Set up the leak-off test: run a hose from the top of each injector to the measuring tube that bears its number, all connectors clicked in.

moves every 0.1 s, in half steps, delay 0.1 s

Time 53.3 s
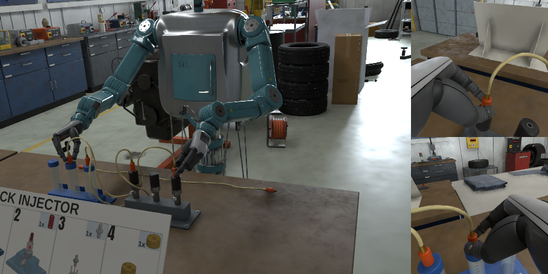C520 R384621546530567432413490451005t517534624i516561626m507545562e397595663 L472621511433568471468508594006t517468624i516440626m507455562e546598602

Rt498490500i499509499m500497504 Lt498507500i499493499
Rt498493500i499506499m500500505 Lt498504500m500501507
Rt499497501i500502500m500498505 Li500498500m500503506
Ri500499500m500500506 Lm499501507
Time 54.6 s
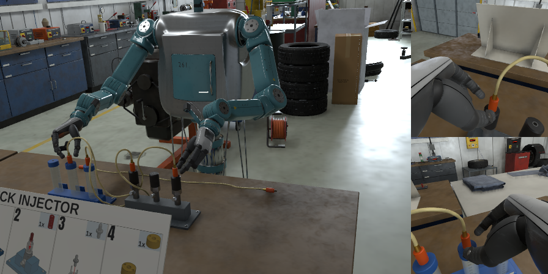C520 R382619551529568433413489451014t516526625i515567625m507543574e394596668 L477619514433569471467508594013t515473624i515433626m506457574e552598603

R487484573529488530500 L572484541501512458500
R491492565532486535500e453476534 L567492540502514452500
R492498562534486536500e458474527 L563498537501514451500
R495504563534488536500e465476523 L563502537501514451500
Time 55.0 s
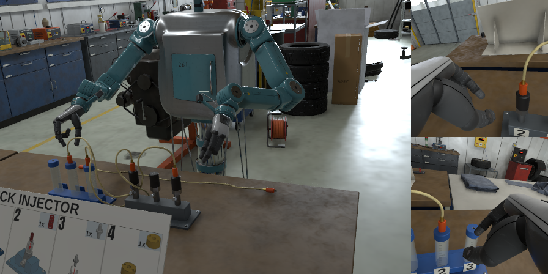C520 R378615567517584449421481442014t516526625i515567625m507543574e384593678 L493615523453585476478516596013t515473624i515433626m506457574e567593603

R497508562534488536500e473480521 L563508540501514451500
R497512562534486536500 L563512540501514451500
R497518562534486536500 L561518541501514451500
R497522559534486536500 L560522539501514451500
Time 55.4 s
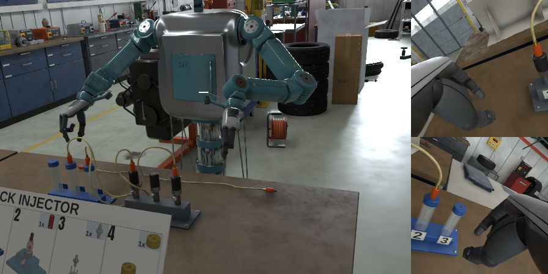C520 R376618583494597475434477428014t516526625i515567625m507543574e376588684 L510618532488597479497521598013t515473624i515433626m506457574e579586603

R500528556534488536500 L556528537501514451500
R503532554534488536500 L553532536501514451500
R502538552534488536500 L549538536501512451500
R502542547534488536500 L545542534502512452500
